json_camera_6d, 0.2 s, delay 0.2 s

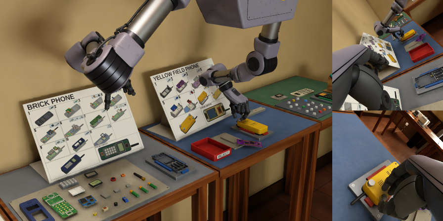R 329 26 1852, 3 93 37, 84 17 -51, 20, tips 15 29 124, 22 64 125, 5 64 125, -11 40 66, -27 38 59. L -162 -40 1424, 16 88 46, -64 45 -63, 96, tips 15 12 123, 26 -105 124, 5 -106 125, -16 -106 122, -40 -102 103. Base. Camera 767, -3 -93 -36
{"right": {"position": [0.329, 0.026, 1.852], "rotation": [0.539, -0.326, 0.777, 0.842, 0.173, -0.511], "gripper": 0.020, "thumb": [0.015, 0.029, 0.124], "index": [0.022, 0.064, 0.125], "middle": [0.005, 0.064, 0.125], "ring": [-0.011, 0.040, 0.066], "little": [-0.027, 0.038, 0.059]}, "left": {"position": [-0.162, -0.040, 1.424], "rotation": [0.753, 0.187, -0.631, -0.637, 0.446, -0.628], "gripper": 0.096, "thumb": [0.015, 0.012, 0.123], "index": [0.026, -0.105, 0.124], "middle": [0.005, -0.106, 0.125], "ring": [-0.016, -0.106, 0.122], "little": [-0.040, -0.102, 0.103]}, "base": [0.000, 0.000, 0.000]}

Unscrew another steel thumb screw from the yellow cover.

{"right": {"position": [0.330, 0.029, 1.851], "rotation": [0.567, -0.312, 0.762, 0.823, 0.187, -0.536], "gripper": 0.019, "thumb": [0.015, 0.030, 0.124], "index": [0.022, 0.063, 0.125], "middle": [0.005, 0.064, 0.125], "ring": [-0.011, 0.040, 0.066], "little": [-0.027, 0.038, 0.059]}, "left": {"position": [-0.162, -0.040, 1.423], "rotation": [0.753, 0.187, -0.631, -0.637, 0.446, -0.628], "gripper": 0.096, "thumb": [0.015, 0.012, 0.123], "index": [0.026, -0.105, 0.124], "middle": [0.005, -0.106, 0.125], "ring": [-0.016, -0.106, 0.122], "little": [-0.040, -0.102, 0.103]}, "base": [0.000, 0.000, 0.000]}
